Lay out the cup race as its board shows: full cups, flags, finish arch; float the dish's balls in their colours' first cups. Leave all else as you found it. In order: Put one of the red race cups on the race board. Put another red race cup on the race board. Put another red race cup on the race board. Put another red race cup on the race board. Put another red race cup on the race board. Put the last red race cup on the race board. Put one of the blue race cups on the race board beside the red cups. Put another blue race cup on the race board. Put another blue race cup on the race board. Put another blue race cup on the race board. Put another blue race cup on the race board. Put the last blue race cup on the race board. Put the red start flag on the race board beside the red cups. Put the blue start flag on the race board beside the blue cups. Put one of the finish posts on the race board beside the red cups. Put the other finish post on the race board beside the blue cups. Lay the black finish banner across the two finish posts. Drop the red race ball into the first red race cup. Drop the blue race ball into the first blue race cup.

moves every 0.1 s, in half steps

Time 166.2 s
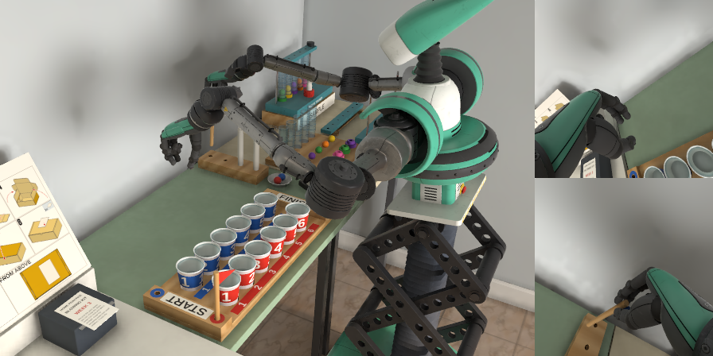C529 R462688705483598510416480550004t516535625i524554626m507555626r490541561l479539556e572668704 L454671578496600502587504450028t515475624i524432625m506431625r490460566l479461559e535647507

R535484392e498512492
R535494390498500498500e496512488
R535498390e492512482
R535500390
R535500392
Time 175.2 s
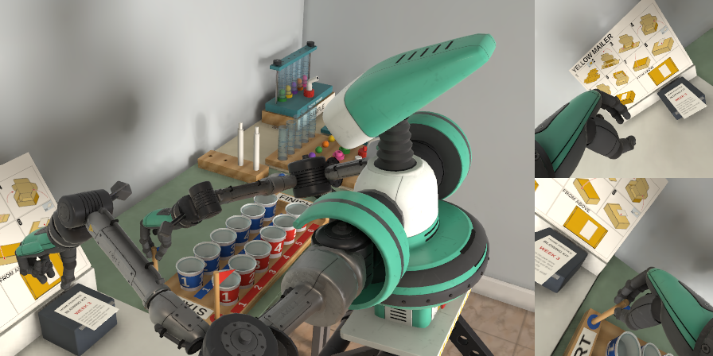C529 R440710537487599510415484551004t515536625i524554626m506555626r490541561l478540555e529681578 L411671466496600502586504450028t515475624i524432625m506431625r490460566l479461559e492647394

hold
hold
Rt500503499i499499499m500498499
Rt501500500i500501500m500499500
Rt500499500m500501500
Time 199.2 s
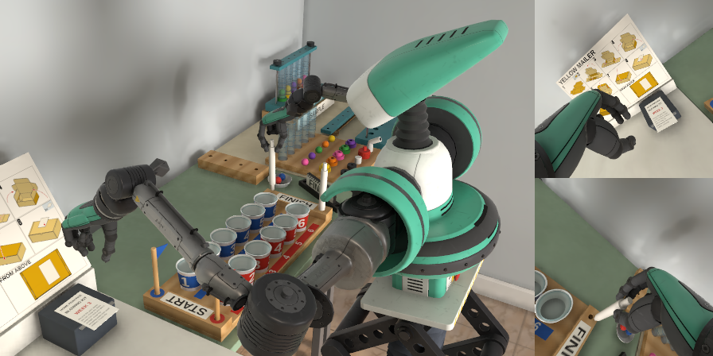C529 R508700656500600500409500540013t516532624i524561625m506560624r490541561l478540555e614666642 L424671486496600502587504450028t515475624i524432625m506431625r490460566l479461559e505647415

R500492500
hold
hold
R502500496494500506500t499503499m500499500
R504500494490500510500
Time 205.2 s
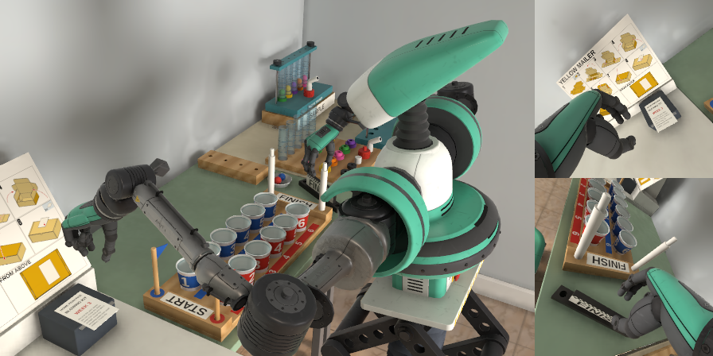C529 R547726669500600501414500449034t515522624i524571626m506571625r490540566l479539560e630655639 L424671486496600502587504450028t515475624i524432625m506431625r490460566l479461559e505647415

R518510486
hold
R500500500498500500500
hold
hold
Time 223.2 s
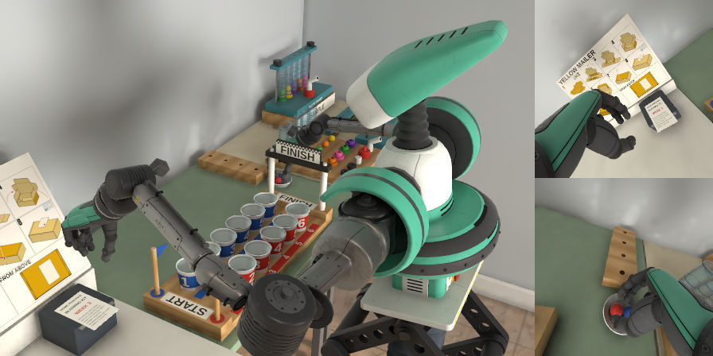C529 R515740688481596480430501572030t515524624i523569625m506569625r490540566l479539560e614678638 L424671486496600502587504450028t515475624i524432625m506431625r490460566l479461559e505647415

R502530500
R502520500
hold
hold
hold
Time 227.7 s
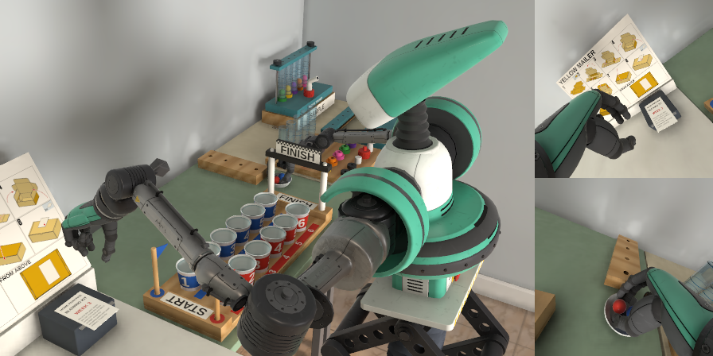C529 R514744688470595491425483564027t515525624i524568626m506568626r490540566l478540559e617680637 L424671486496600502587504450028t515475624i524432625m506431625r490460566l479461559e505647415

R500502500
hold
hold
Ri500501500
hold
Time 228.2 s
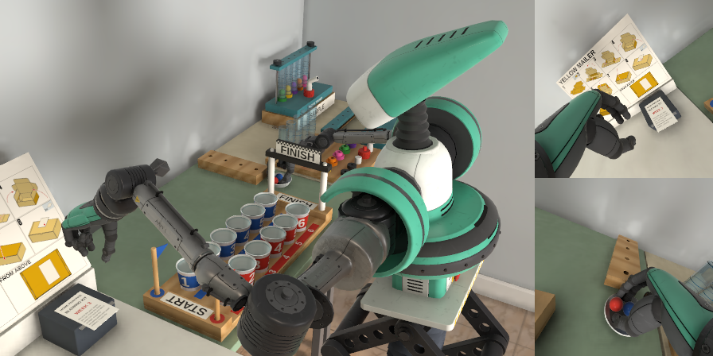C529 R514744688470595491425483564027t515525624i524568626m506568626r490540566l478540559e617680637 L424671486496600502587504450028t515475624i524432625m506431625r490460566l479461559e505647415

hold
R496504500
R494504500i500501500
R494504500
hold
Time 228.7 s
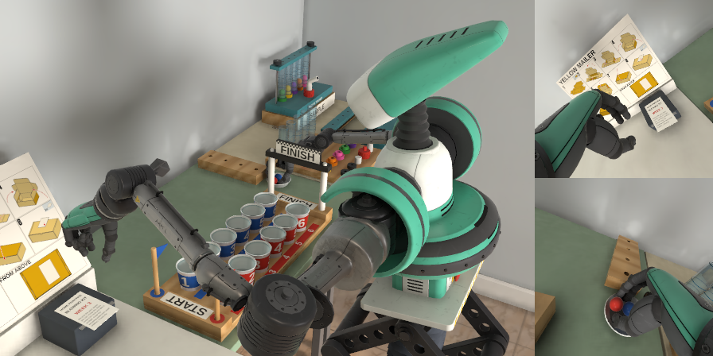C529 R513744688470595491425483564027t515525624i524568625m506568626r490540566l478540559e617680637 L424671486496600502587505450028t515475624i524432625m506431625r490460566l479461559e505647415

hold
R500504500i500502500
hold
R494506496
R488508492
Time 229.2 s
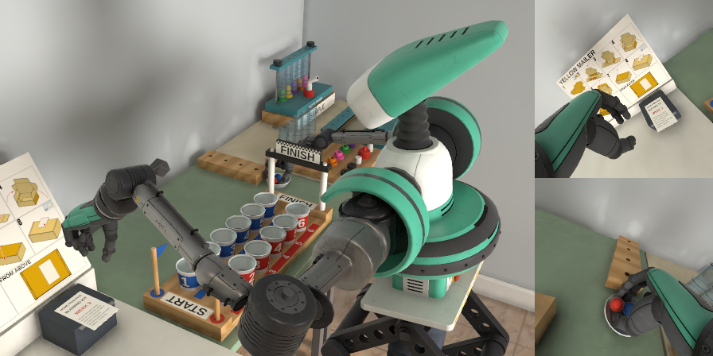C529 R512744687470595491425483564027t515526624i524568625m506568626r490540566l478540559e616681637 L424671486496600502587505450028t515475624i524432625m506431625r490460566l479461559e505647415

hold
hold
hold
Rt500499500
Rt500498500
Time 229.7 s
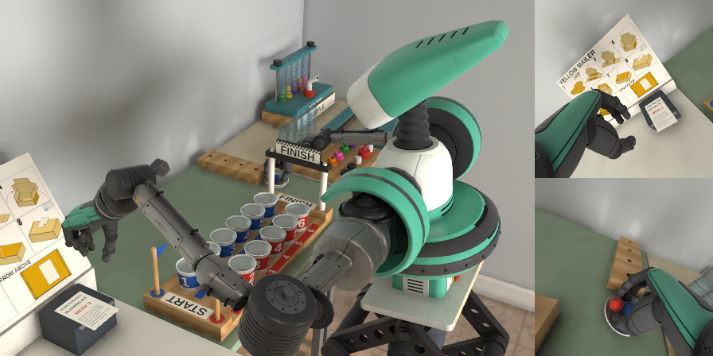C529 R512744687470595491426483564027t515526624i524569625m506568626r490540566l478540559e616681637 L424671486496600502587505450028t515475624i524432625m506431625r490460566l479461559e505647415

hold
R498506498
R498504498i500500501
R498500498
R496498496
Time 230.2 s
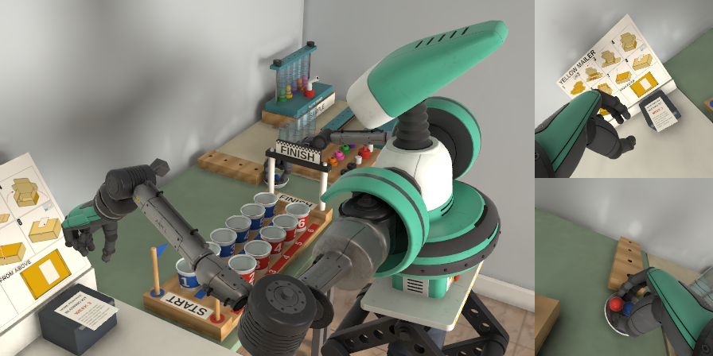C529 R512744687470595491425483564028t515525624i524569626m506568626r490540566l478540559e616681637 L424671486496600502587504450028t515475624i524432625m506431625r490460566l479461559e505647415

R494500492
R494500492i501500500
hold
Rt501500500
Rt500501500
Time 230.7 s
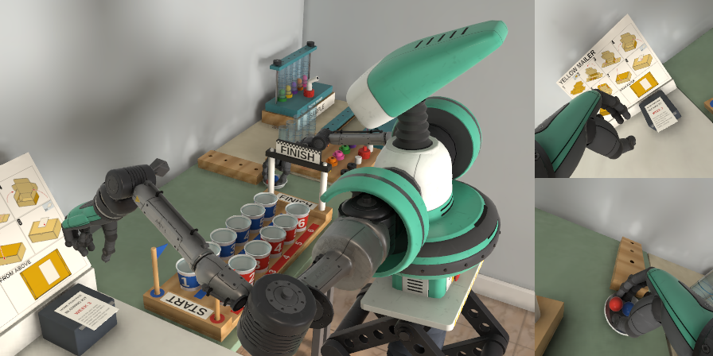C529 R511744685471595491425483564029t515525624i524568626m506568626r490540566l478540559e616681637 L424671486496600502587504450028t515475624i524432625m506431625r490460566l479461559e505647415

hold
Ri499500500
hold
hold
hold
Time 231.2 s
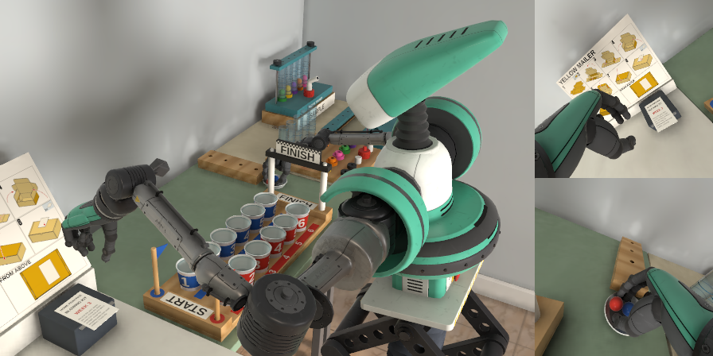C529 R511744685471595491425483564028t515526624i524568626m506568626r490540566l478540559e616681637 L424671486496600502587504450028t515475624i524432625m506431625r490460566l479461559e505647415

hold
R500494500
R500492500
hold
hold
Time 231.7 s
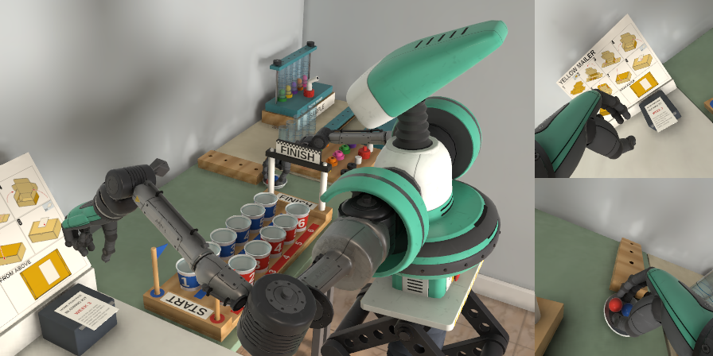C529 R511743685471595491425483564028t515526624i524568626m506568626r490540566l478540559e616681637 L424671486496600502587504450028t515475624i524432625m506431625r490460566l479461559e505647415

R500498500
hold
hold
R496500496
R492500494
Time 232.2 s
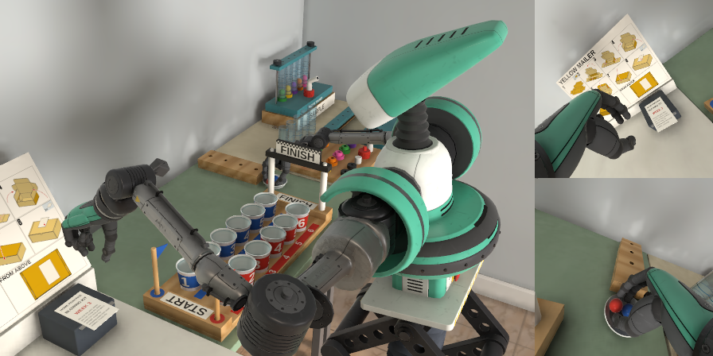C529 R510743685471595491425483564028t515526624i524568626m506568626r490540566l478540559e616681637 L424671486496600502587504450028t515475624i524432625m506431625r490460566l479461559e505647415

R494502494
hold
R500502498
hold
hold
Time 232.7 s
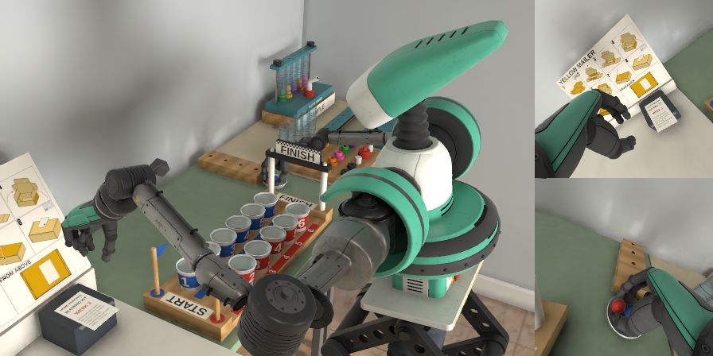C529 R509743684471595491425483564028t515526624i524568626m506568626r490540566l478540559e615682637 L424671486496600502587504450028t515475624i524432625m506431625r490460566l479461559e505647415

hold
R500502500t500504500i500494500m500494500
hold
Rt500504500
Rt500501499i500498499m500499499
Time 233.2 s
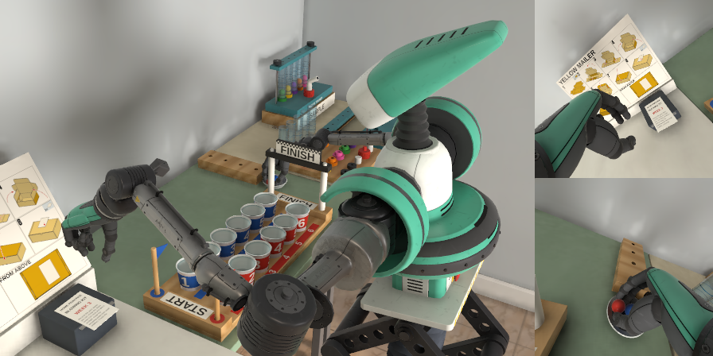C529 R509743684470595491425483564020t515528624i524564626m506563626r490540566l478540559e615682637 L424671486496600502587504450028t515475624i524432625m506431625r490460566l479461559e505647415

Rt501504499i500498499m500499499r500500498l501500498
Rt501505499i500497499m500498499r500500497
Rl501500497
Rr500501498
Rr500501498l500500498
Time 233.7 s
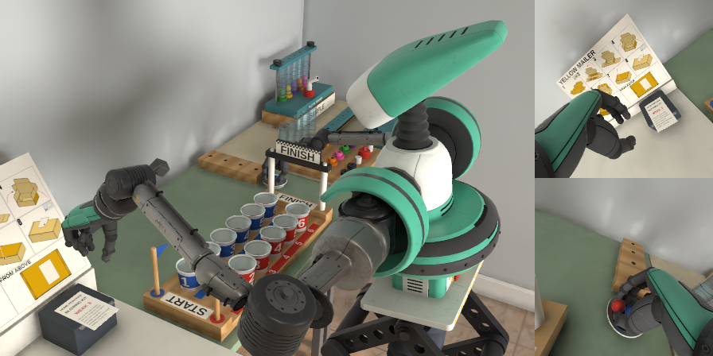C529 R509744684471595491425483564019t515529624i524564625m506562625r490540562l479540556e615682637 L424671486496600502587504450028t515475624i524432625m506431625r490460566l479461559e505647415

Rr500501498
hold
hold
hold
hold
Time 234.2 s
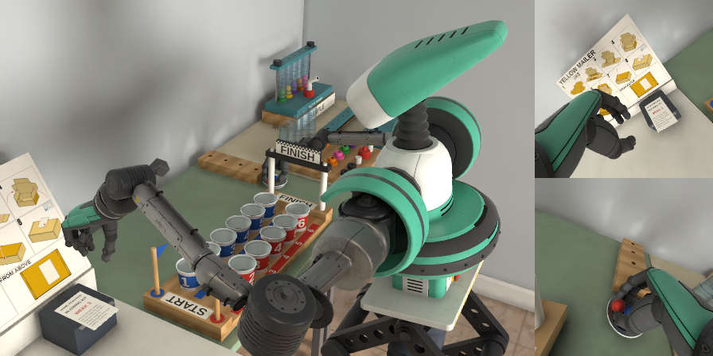C529 R509744684471595491425483564018t515529624i524564625m506562625r490541561l478540555e615682637 L424671486496600502587504450028t515475624i524432625m506431625r490460566l479461559e505647415

hold
R500486500e502486506
R500472500
R502462500
R502466500
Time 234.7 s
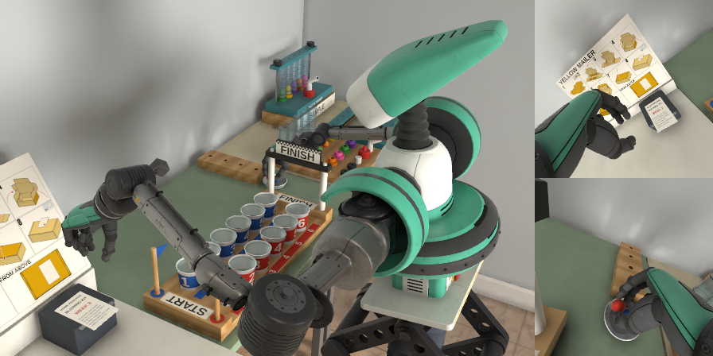C529 R510738684471595491425483564018t515529624i524564625m506562625r490541561l478540555e616679638 L424671486496600502587504450028t515475624i524432625m506431625r490460566l479461559e505647415

R500478500
hold
R500498500
hold
hold
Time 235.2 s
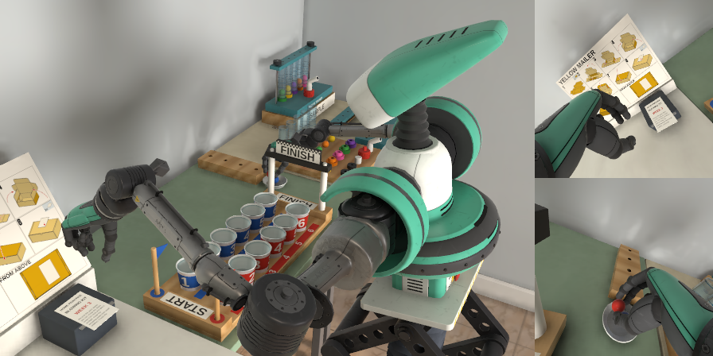C529 R510736685471595491425483564018t515529624i524564625m506562625r490541561l478540555e617677638 L424671486496600502587504450028t515475624i524432625m506431625r490460566l479461559e505647415

hold
R500496500
R500474500500498498500
R498446498
R496416492
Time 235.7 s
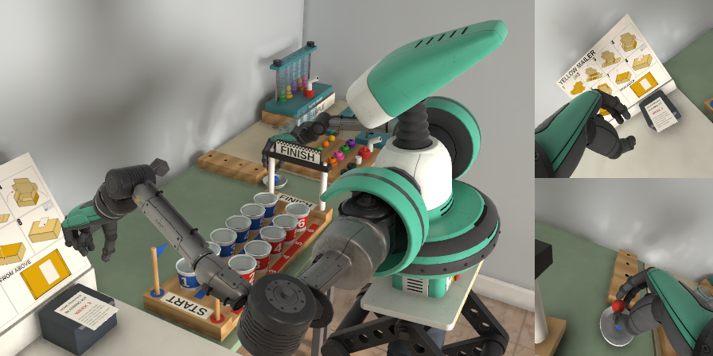C529 R509729684471595490425484564018t515529624i524564625m506562625r490541561l478540555e618675639 L424671486496600502587504450028t515475624i524432625m506431625r490460566l479461559e505647415

R492400484500498498500
R486394474
R478400462500498496500
R471410448500498496500
R463424432500496496500
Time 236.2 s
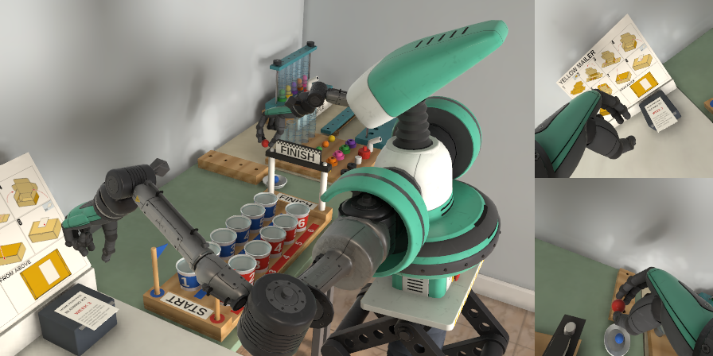C529 R504703674474596490423486563018t515529624i524564625m506562625r490541561l478540555e617669641 L424671486496600502587504450028t515475624i524432625m506431625r490460566l479461559e505647415

R455446420500496496500
R449466412500496496500
R447484405
R447494403500496496500
R449498402498496496500
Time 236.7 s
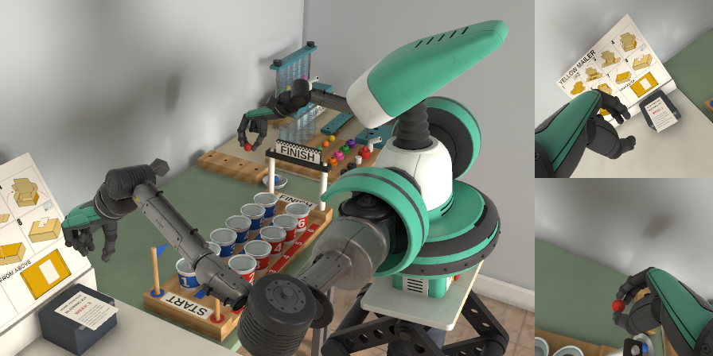C529 R490697650478597490421488560018t515529624i524564625m506562625r490541561l478540555e605675641 L424671486496600502587504450028t515475624i524432625m506431625r490460566l479461559e505647415

R451498402498496496500e436520491
R457500400500496496500
R461498396500496496500
R465500396500498496500
R467500394500498496500
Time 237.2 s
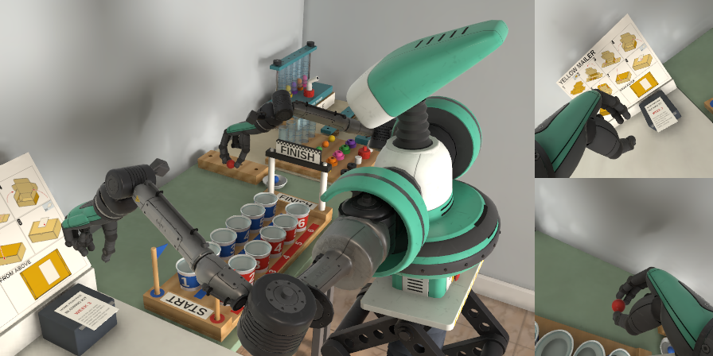C529 R479697623482598489419492558018t515529624i524564625m506562625r490541561l478540555e587680637 L424671486496600502587504450028t515475624i524432625m506431625r490460566l479461559e505647415

R473500394500496496500
R479498392500496496500
R485498390498496496500e438508471
R491500390498496496500e440506469
R497500390500496496500e442506465
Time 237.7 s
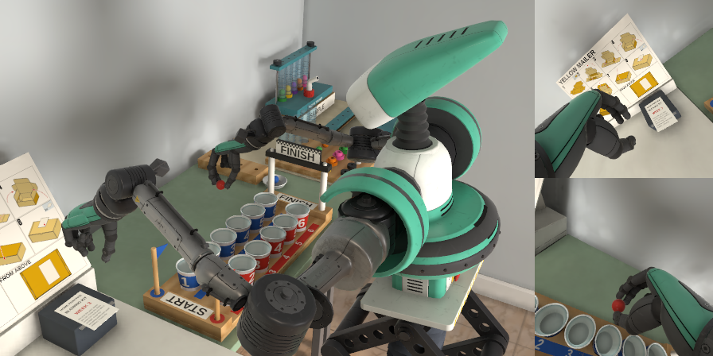C529 R475697594486598488417495555018t515529624i524564625m506562625r490541561l478540555e571684630 L424671486496600502587504450028t515475624i524432625m506431625r490460566l479461559e505647415

R503500390500496496500
R509498390500496496500
R513500390500498496500
R515502390498498496500
R513506392498496496500
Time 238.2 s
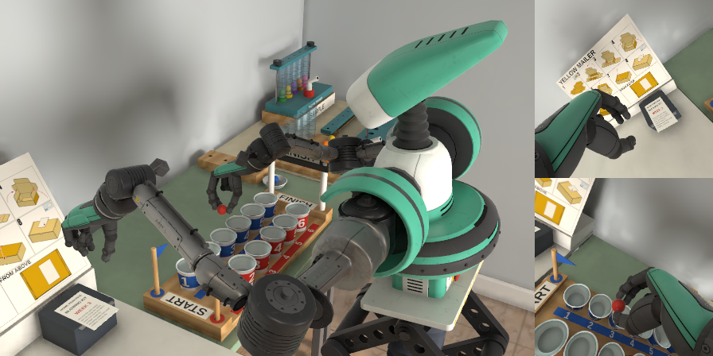C529 R478697565489599488415497553018t515529624i524564625m506562625r490541561l478540555e556686617 L424671486496600502587504450028t515475624i524432625m506431625r490460566l479461559e505647415

R513518394500496496500e452492454
R513532396500496496500e454472468
R513554410e466480474
R511570430498498496500e484506470
R506572458e500522478
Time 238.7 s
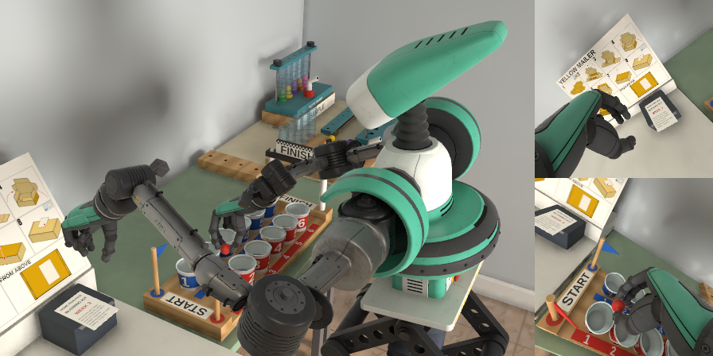C529 R481710542493599488414500551018t515529624i524564625m506562625r490541561l478540555e547684607 L424671486496600502587504450028t515475624i524432625m506431625r490460566l479461559e505647415

R502562480
R502538494
hold
hold
hold
